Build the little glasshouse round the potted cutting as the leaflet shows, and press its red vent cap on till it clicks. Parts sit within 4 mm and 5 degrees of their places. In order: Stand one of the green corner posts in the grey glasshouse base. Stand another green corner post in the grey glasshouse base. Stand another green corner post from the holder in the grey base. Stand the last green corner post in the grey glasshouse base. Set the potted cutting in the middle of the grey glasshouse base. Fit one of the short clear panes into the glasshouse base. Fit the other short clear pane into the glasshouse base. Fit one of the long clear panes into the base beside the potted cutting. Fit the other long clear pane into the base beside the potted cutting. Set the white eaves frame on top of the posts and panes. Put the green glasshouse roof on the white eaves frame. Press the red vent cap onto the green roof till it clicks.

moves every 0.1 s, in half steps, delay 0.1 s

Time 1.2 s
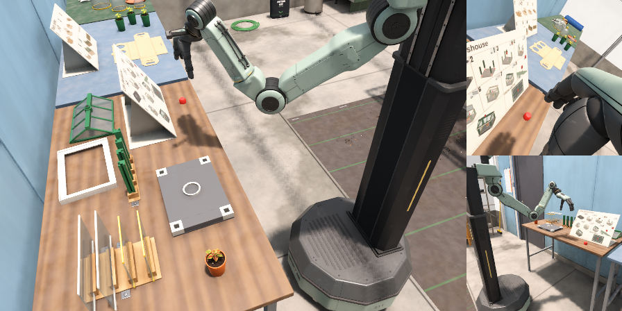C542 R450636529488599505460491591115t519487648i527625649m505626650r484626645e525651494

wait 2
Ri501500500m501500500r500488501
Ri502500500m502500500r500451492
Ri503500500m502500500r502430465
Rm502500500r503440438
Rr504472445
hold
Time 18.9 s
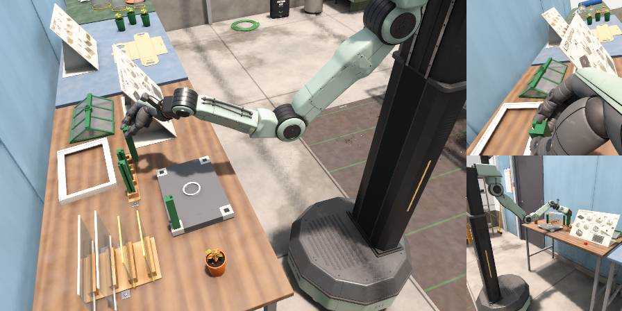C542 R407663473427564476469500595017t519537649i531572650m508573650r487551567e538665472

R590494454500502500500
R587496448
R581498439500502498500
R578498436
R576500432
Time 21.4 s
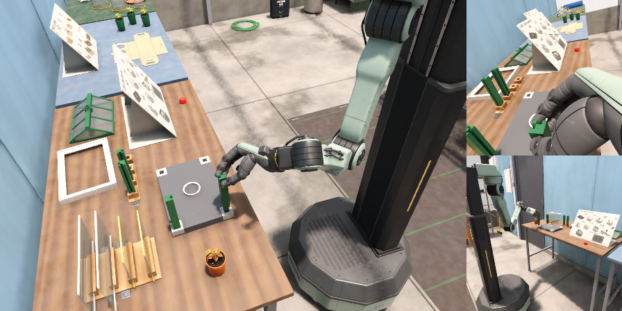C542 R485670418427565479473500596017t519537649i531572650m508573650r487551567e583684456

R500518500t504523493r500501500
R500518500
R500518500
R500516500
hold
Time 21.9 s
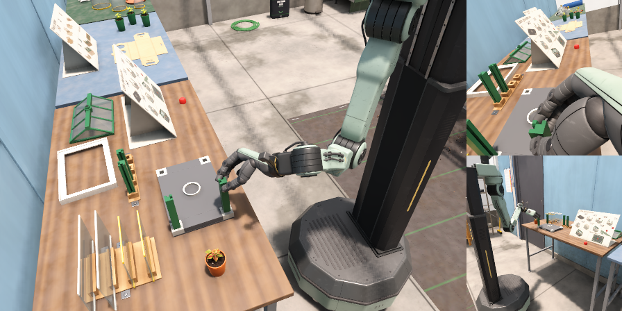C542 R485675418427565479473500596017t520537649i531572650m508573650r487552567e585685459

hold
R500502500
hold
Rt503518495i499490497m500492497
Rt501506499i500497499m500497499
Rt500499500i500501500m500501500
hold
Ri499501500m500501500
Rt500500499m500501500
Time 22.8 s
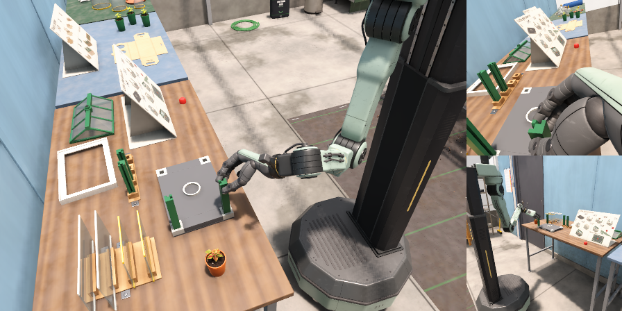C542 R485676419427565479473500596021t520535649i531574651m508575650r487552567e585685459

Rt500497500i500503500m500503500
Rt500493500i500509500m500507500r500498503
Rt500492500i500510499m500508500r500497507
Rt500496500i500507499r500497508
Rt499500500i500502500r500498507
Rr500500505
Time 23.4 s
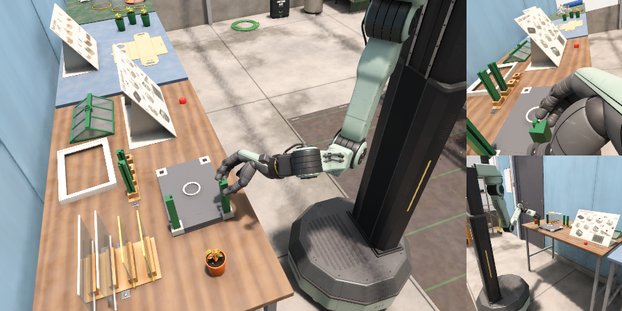C542 R485676419427565479473500596037t520528649i531584650m508583650r487549575e585685459

Rt500501500r500500504
hold
hold
R504482500
R507462505
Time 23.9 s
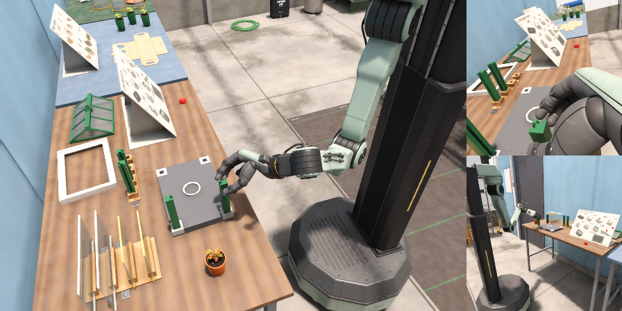C542 R485675419427565479473500596036t520529649i531583650m508583650r487548579e585685459

R503448510
R488444519
R454458535500500498500
R422480549
R409496554500498498500
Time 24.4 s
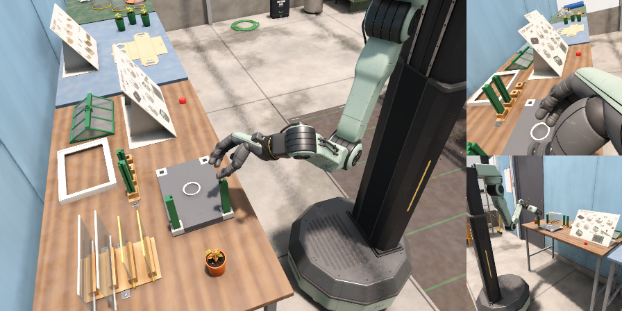C542 R479663425428566479473500596036t520529649i531583650m508583650r487548579e579683456

R407502554
R409502552502498500500
R409504552
R407504552500500500500
R407504552500498498500
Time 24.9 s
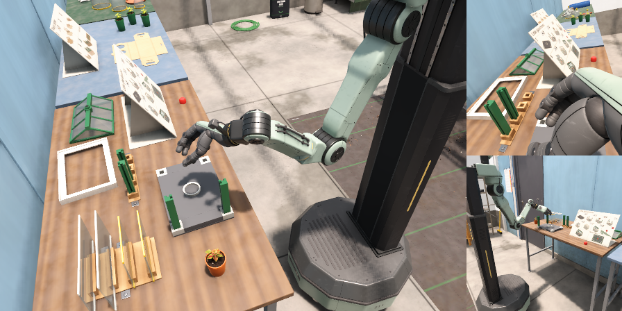C542 R451663441429567478471500596036t520529649i531583650m508583650r487548579e564679459

R409504552
R409504552
R409506552500498500500
R408508550502498498500
R406510548
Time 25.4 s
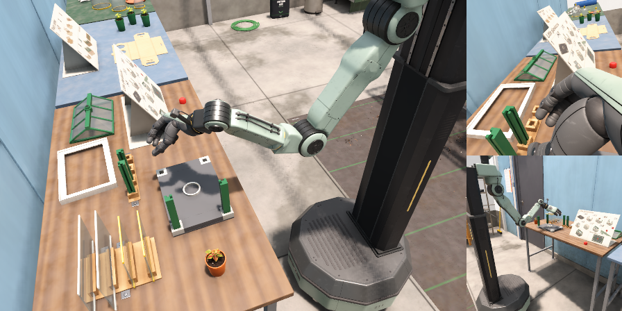C542 R428665453431569477469500595036t520529649i531583650m508583650r487548579e551673463

R409516542500498500500
R419528525
R431538506500500500500
R446542494
R459540489
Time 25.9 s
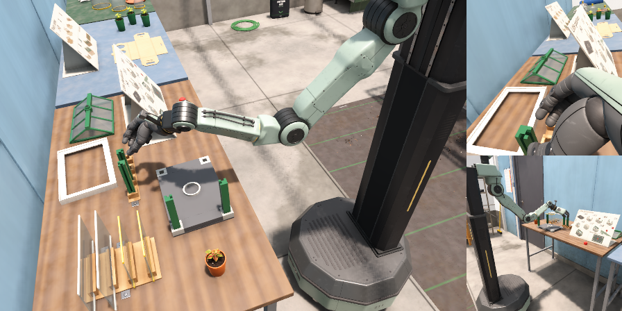C542 R406671461432570477468500595036t520529649i531583650m508583650r487548579e537663466

R471534489
R481522490
R493512495
R498504498
hold
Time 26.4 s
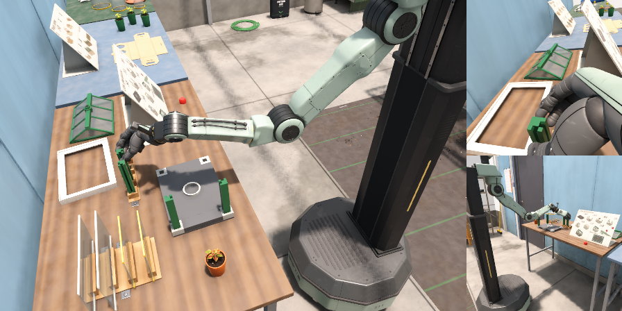C542 R400678459432569477468500595036t520529649i531583650m508583650r487548579e533659464

hold
Rt500502500i500496500m500498500
Rt500505500i500493500m500495500
Rm500495500
Rt500504500i500493500m500495500
Rt500504500i500493500m500495500
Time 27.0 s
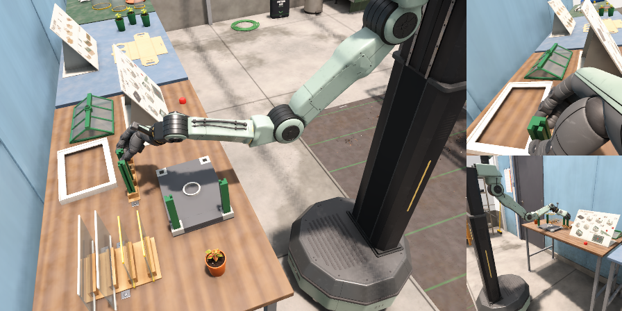C542 R400678458432569477468500595025t520534649i531576651m508578650r487548579e533659464

Rt500504500i500493499m500495500
Rt500501500i500497499m500495500
Rt500499500m500495500
Rm500498500
Rt500511497i499495498m500497498r500500499
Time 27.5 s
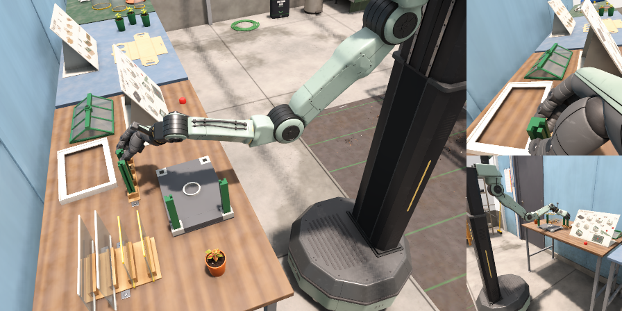C542 R400678458432569477468500595020t520533649i531572650m508572650r487548579e533659464

Rt501520495i499491498m499494497r500500497
Rt502526492i498488496m499491495r500500496
R500498500
R500490500m500489496r500500497
R500478500i498488496m500490496r500500497
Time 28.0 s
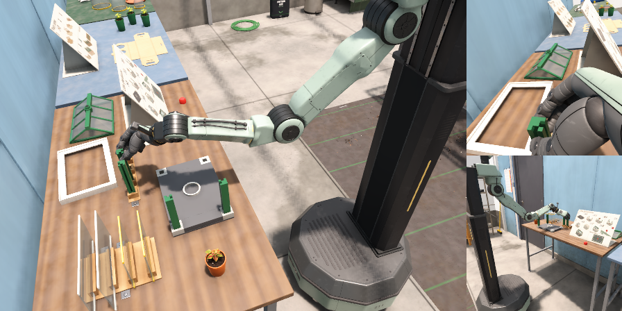C542 R400678458432569477468500595016t519536648i531571650m508572649r487548576e533659464

R500466500r500500497
R500460500r500501497
R500466500r500501497
R500476500
R500486500r500501497
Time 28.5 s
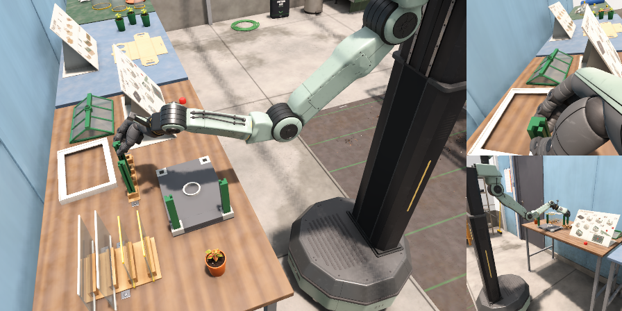C542 R400669458432569477468500595016t519536648i531571650m509572650r487549571e531657464

hold
hold
Rt503523493r500502499
R502498500
R513492506
R529488509
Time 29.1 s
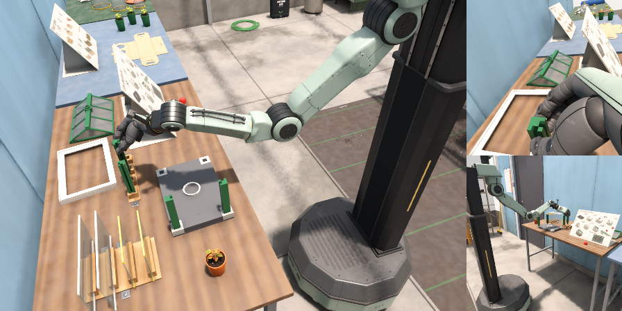C542 R400667459432569477468500595016t519536649i531571650m509572650r487552568e531657464

R549494514500502500500
R565504515498502500500
R573510514498502500500
R571512512498504500500
R561508511
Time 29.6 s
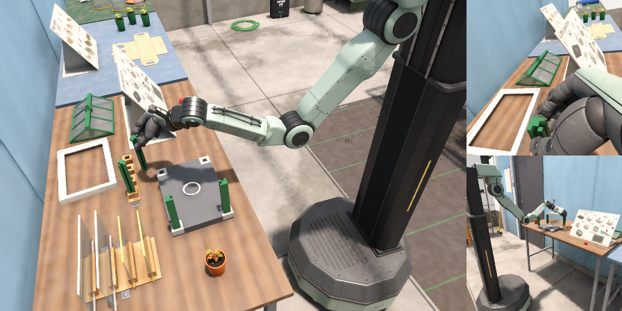C542 R416667462431569477470501595016t519536649i531571650m509572650r487552568e541667466

R551506510500502500500
R537510508
R522512504
R510508503
R502504500
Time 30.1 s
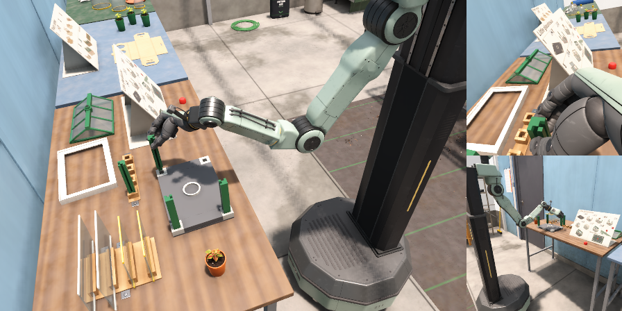C542 R427670465431569478471501596016t519536649i531571650m509572650r487552568e551674468

hold
hold
R500506500498502500500
R500512500
R500516500
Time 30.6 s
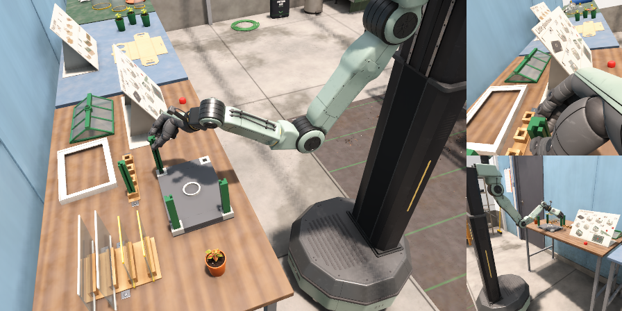C542 R427671465431569478472502596016t519536649i531571650m509572650r487552568e551674468

R500516500t504523493m499489495
R500516500
R500518500
R500518500
R500514500
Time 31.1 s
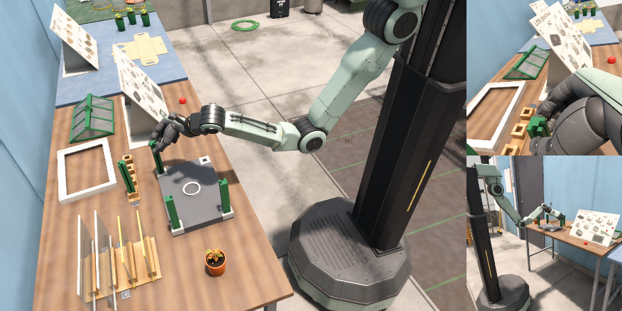C542 R427676465431569478472502596016t520536649i531571650m509572650r487552568e553675469

R502508500
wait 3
Rt502518495i498491497m499492497
Rt501506499i499497499m500497499
Rt500499500i500501500m500501500
hold
Ri500501500m500501500
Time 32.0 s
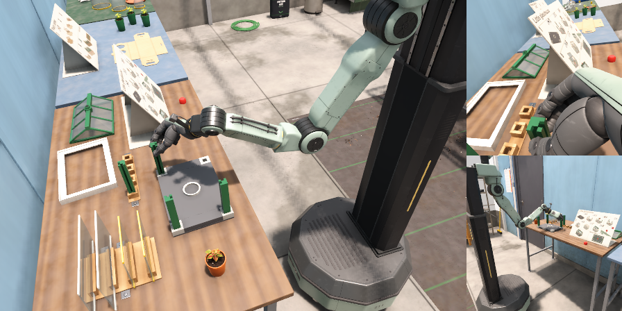C542 R427677465431569478472502596018t520535649i531572650m509573650r487552568e554676469

Rt500500499i500501500m500501500
Rt500498500i500503500m500503500
Rt500494500i500508500m500508500r500498503
Rt499492500i500510500m500509500r500499506
Rt499495500r500499506
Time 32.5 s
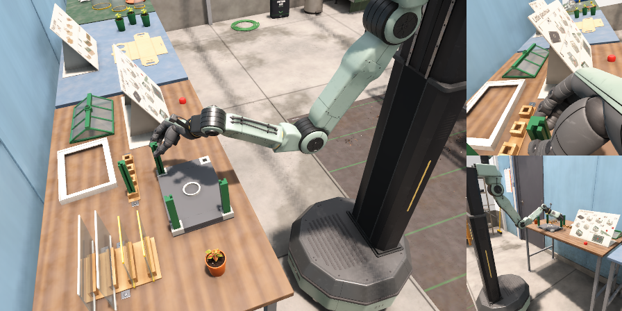C542 R427678465431569478472502596029t520531649i531578650m509579650r487551569e554676469

Rt500499500m499503500r500499507
Rt500502500r500499505
Rr500498505
hold
hold
R512488503
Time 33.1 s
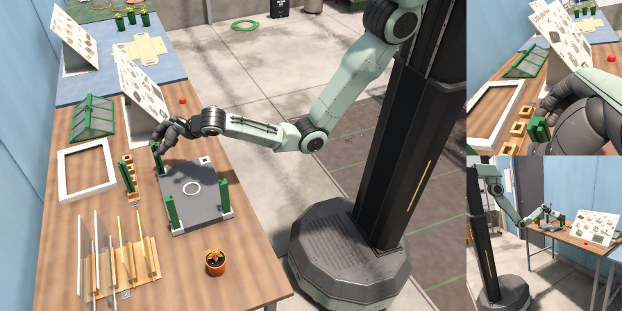C542 R427678465431569478472502596036t520529649i531584650m508583650r487548579e554676469

R525474507
R535456508
R534440506502500498500
R507426489505498494500
R474422465505498493500
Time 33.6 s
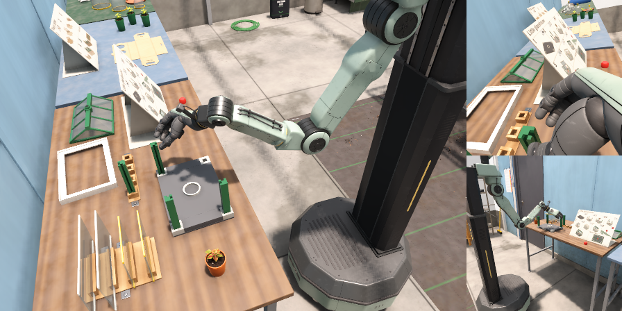C542 R434668466431569479472501596036t520529649i531584650m508583650r487548579e555677469

R446450445505498491500
R431486438505498491500
R429520437503498492500
R434544444501498494500
R442556459500498496500
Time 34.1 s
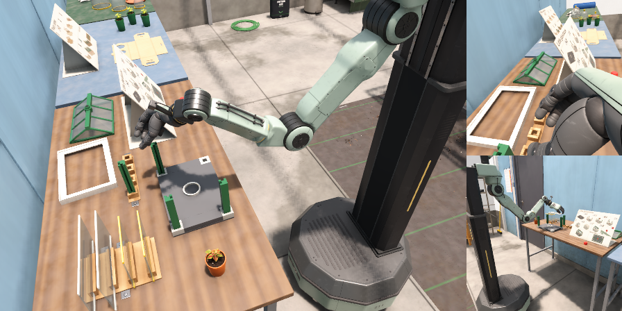C542 R420660453437575481470500595036t520529649i531584650m508584650r487548579e538663460

R451560472
R460554483500498500500
R467544488
R475534493
R482524496
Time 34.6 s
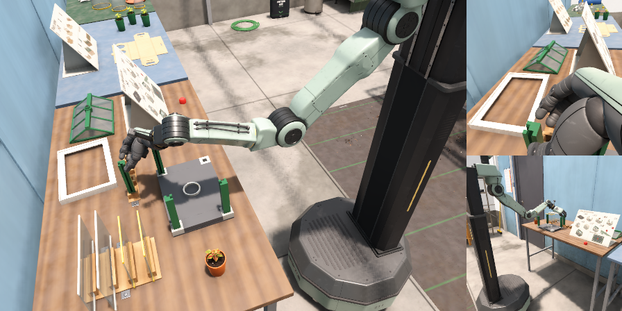C542 R407674445439577480469500595036t520529649i531584650m508584650r487548579e532656456

R492512499
R498504500
hold
hold
Rt500502500i499497500m500498500
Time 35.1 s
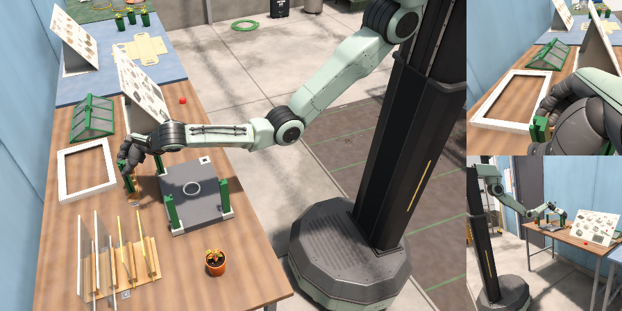C542 R405678444439577480469500595036t520529649i531584650m508584650r487548579e531654456

Rt500505500i499493500m500495500
Rm500495500
Rt500504500i500493500m500495500
Rt500504500i500493500m500495500
Rt500504500i500493500m500495500
Rt500504500i500493499m500495500
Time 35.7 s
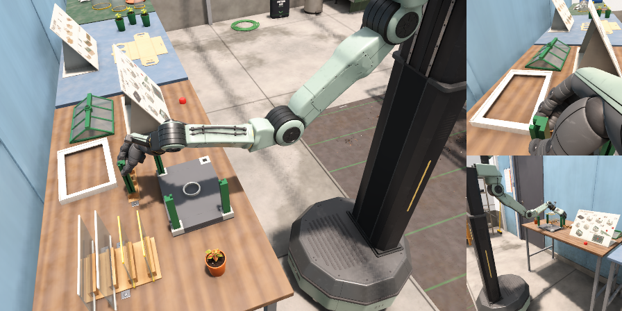C542 R405678444439577480469500595022t520535649i531574651m508577650r487548579e531654456

Rt500499500i500499499m500494500
Rt500505499i500495499m500498499
Rt501515496i499492497m500496497r500501498
Rt502524493i498488496m500493496r500500496
Rt502525492i497487496m500490496
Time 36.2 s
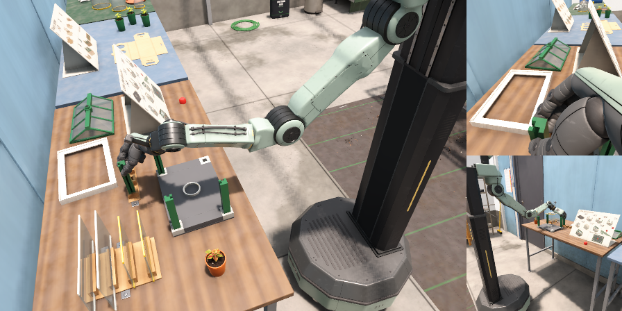C542 R405678444439577480469500595018t520535649i531571651m508573650r487548579e531654456

R500498500i497487496m499490496r500500497
R500488500r500500497
R500476500r500500497
R500466500t503524492r500501497
R500462500r500501497
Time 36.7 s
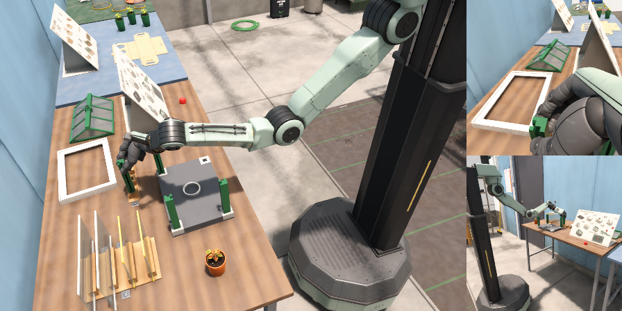C542 R404675444439577480469500595016t519536649i530571651m508572650r487548573e531654456

R500466500
R500474500i498486495r500501497
hold
R500496500
Rr500501498
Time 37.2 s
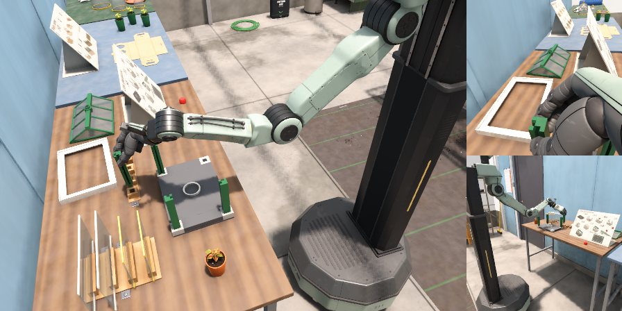C542 R404668444439577480469500595016t519537649i531571651m508572650r487550569e529652455

hold
R502498500
R512486501
R526474501
R548472503500502500500
R570478508
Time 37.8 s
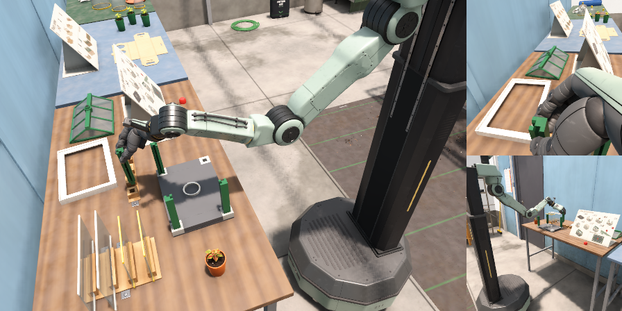C542 R409664444439577480469500595016t519537649i531571651m508572650r487551567e531654455

R585486516500502502500
R592494523
R591502533500502500500
R588506540500504498500t504523493r500501500
R585512548500504498500
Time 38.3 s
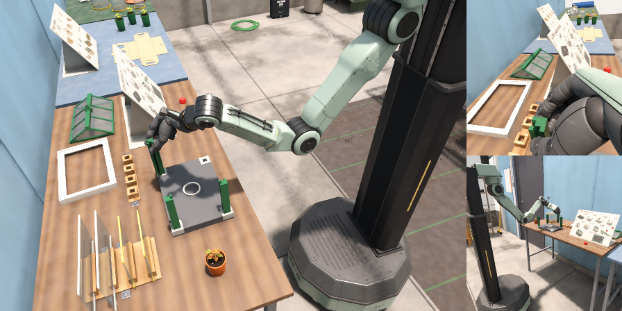C542 R432661451438576481471500596016t519537649i531571651m508572650r487551567e545668459

R580514556500502500500
R573516563498502500500
R569518566
R561516563500502500500
R554514558
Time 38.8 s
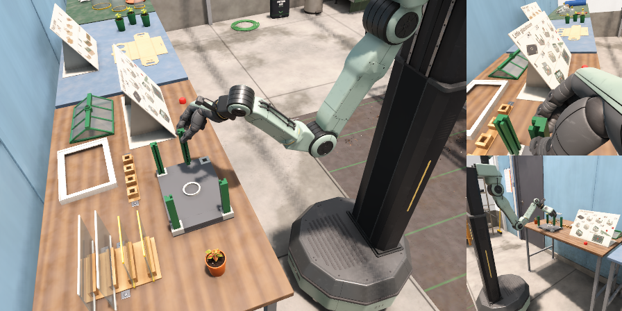C542 R453665467437576481472501596016t519536649i531571651m508572650r487552567e561680468

R545512549
R538512539500500500500
R528514523
R519518512
R509512505
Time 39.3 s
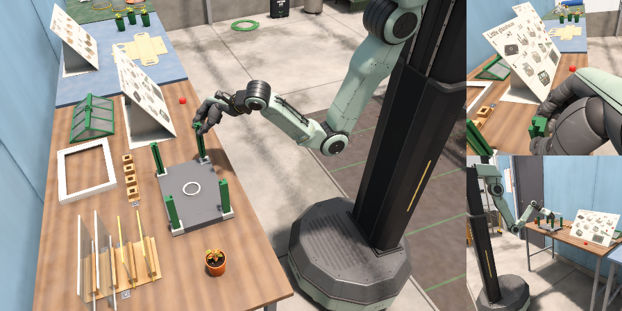C542 R464670478437575481472501596016t519536649i531571651m508572650r487552567e575685475

hold
hold
R498508500
R498514502
R500516502
R500516500
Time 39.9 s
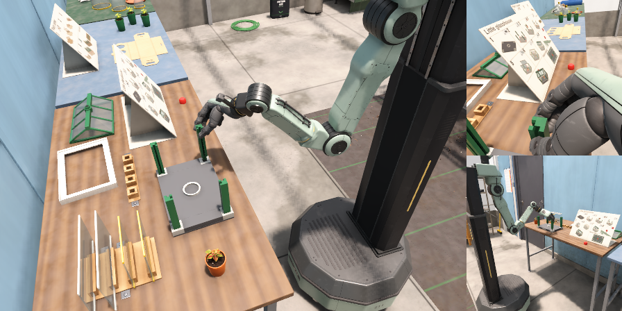C542 R464672478437575482473501596016t519536649i531571651m508572650r487552567e577686476

R500518500
R500518500
R500516500
R500514500
R502510500
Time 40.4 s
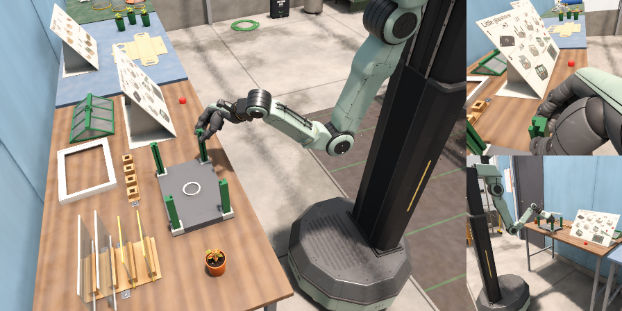C542 R464676478437575482473501596016t519536649i531571651m508572650r487552567e579687477

hold
R500502500
hold
Rt503518495i498489496m500493497
Rt501506499i499496499m500498499
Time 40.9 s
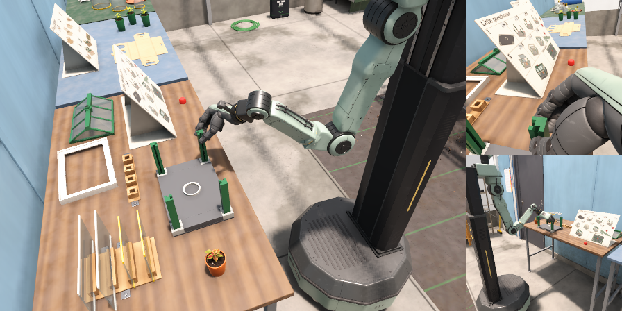C542 R464677478437575482473501596016t520536649i531571651m508572650r487552567e580687477

Rt500499500i500501500m500501500
hold
Ri500501500m500501500
Rt500500499i500501500m500501500
Rt500498500i500503500m500503500
Rt500494500i500508499m500507500r500498503
Rt500492500i500511499m500509500r500497507
Rt500495500i500508499r500497508
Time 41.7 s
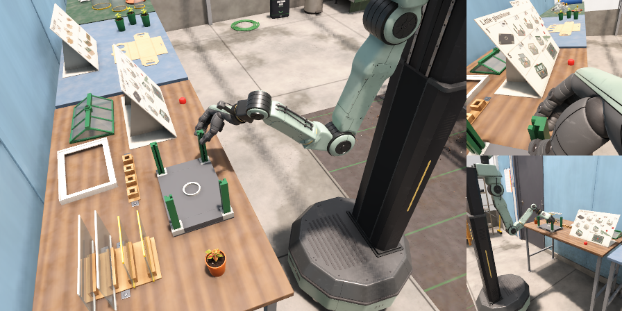C542 R464678478437575482473501596025t520532649i531576651m508577650r487552568e580687477

Rt500499500m500503500r500498508
Rt500502500r500499506
hold
hold
R512488503t500497500i500503500m500504500
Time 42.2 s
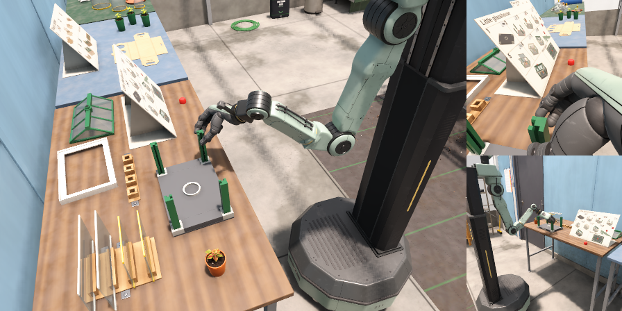C542 R464678478437575482473501596036t520528649i531584650m508583650r487548579e580687477

R523472507500498502500t500493500i500507500m500507500
R538454506t500490500i500510500m500510500
R544444501502498500500t500489500i500511500m500511500
R542442471502494502500t500488500i500511500m500511500
R534446435502492504500t500490500i500509500m500509500
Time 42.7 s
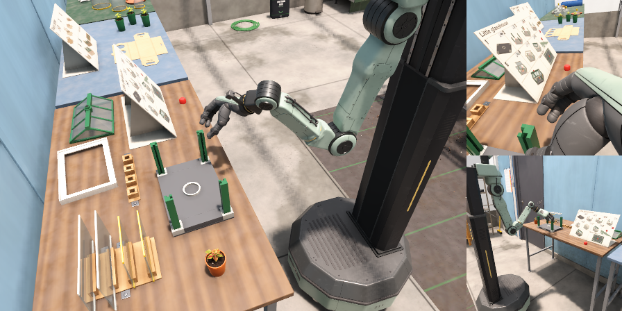C542 R472668479436575481471500596055t520519649i531594650m508594650r487548579e581687477

R524458412504492504500
R515470403504490504500
R512480399502490504500
R510484398502492504500
R510488398502492504500
